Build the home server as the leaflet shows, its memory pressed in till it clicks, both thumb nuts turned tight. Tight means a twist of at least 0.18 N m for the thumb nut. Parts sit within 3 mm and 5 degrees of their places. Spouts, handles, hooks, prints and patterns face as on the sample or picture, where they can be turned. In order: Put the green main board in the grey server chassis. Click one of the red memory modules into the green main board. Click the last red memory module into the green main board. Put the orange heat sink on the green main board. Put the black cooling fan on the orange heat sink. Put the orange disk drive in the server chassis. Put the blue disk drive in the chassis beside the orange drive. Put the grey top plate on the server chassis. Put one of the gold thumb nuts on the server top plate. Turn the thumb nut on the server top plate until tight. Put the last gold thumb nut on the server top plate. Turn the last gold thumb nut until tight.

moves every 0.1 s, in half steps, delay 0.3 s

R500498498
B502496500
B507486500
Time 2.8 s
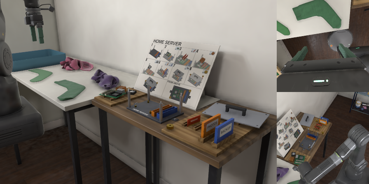C519 R375540571500600500560500420110e371435491

B514472500
B520460500
B524452500
B525449500
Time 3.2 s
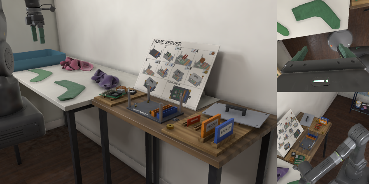C519 R380540568500600500560499420110e377435487

B524450500
B521456500
B517466500
R498500500 B511479500
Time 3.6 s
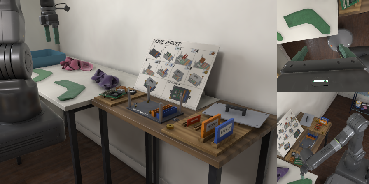C519 R402539557500600500560500420110e399435476

hold
hold
hold
hold
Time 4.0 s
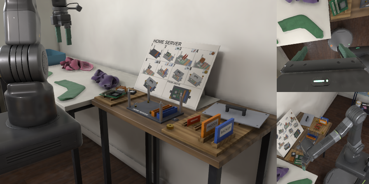C519 R413540552500600500560500420110e409435471

hold
hold
hold
R504502498500498500493
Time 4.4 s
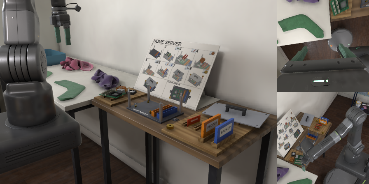C519 R412540552500600500560500420110e408435472

R518516497500492500500
R534530498500482500500
R548540499500458500500
R552544499500432500500
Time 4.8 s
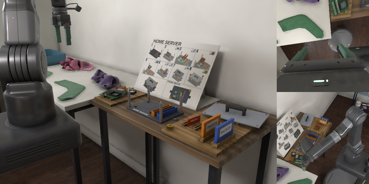C519 R413541552500600500562500422103e409436473

R550540497500420500500
R544534497502418500500
R540530498502416500500
R540530498500416500500
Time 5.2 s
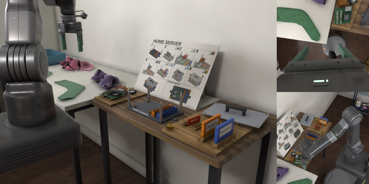C519 R424550552500600499590500456103e412438478

R542528499500416498500
R542528499500416498500
R540528496500416500500
R540530498500416500500
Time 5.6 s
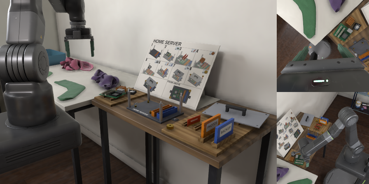C519 R433557552500600500598500518103e415440483

R540530498502416500500
R540530498502418500500
R540530496500418500500
R540530498500416498500
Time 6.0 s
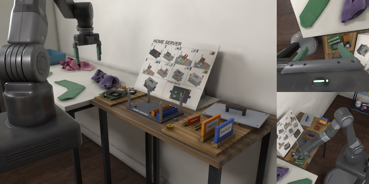C519 R442564553500600500569500573103e419442489

R540530498500416498500
R538530496500416500500
R538532498502416500500
R538532498502416500500
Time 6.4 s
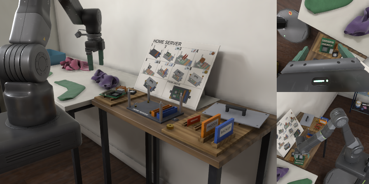C519 R451571553500600500513500599103e423446494

R536534498500416500500
R536538498500418498500
R540548498500426498500
R540556496500436500500
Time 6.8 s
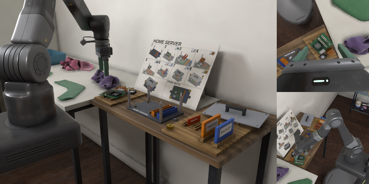C519 R459579553499600500451500587103e429450500

R528552498502460500500
R514540497502484500500
R504522496
hold
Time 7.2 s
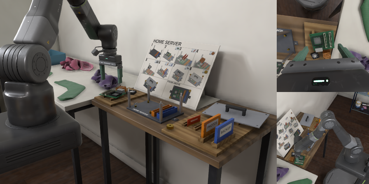C519 R467590553500600500418500557103e435457507

hold
R500498498
hold
hold
hold
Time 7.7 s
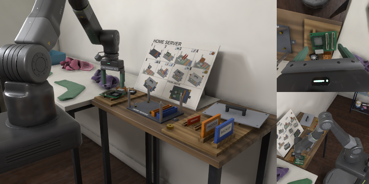C519 R467593553500600500417500555103e436459509

hold
R498498496
R498496496
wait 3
R498512498
R496524498500498498500
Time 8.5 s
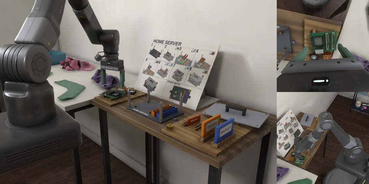C519 R467593553500600500417500555103e436458509

R496532498
R498534498500500500495
R498528498
R500518498
R500508498
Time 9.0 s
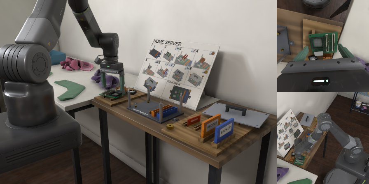C519 R467599553500600500416500555103e437463513

R500502498500500500495
hold
R498498498502500500495
hold
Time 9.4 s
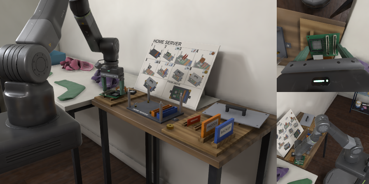C519 R467602553500600500416500555093e437464515

R500498496500500500495
hold
R500498498500500498495
hold
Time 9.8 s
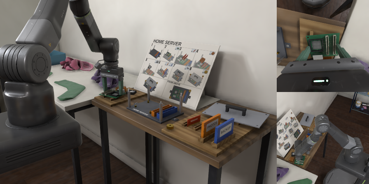C519 R467602553500600500416500555088e437464515

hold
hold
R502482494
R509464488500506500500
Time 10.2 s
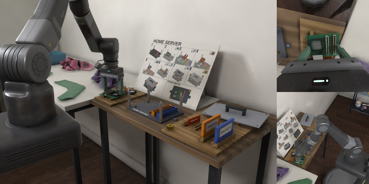C519 R467602553501600500416501555088e437464515

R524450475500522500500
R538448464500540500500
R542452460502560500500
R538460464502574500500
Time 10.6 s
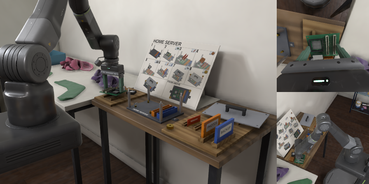C519 R469596550501600500421501561088e438460510

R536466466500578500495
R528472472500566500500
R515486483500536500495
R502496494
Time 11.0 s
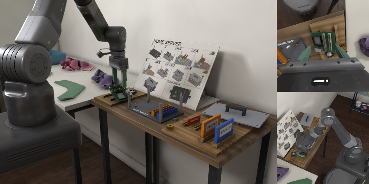C519 R478587543501600501461500592083e441454501

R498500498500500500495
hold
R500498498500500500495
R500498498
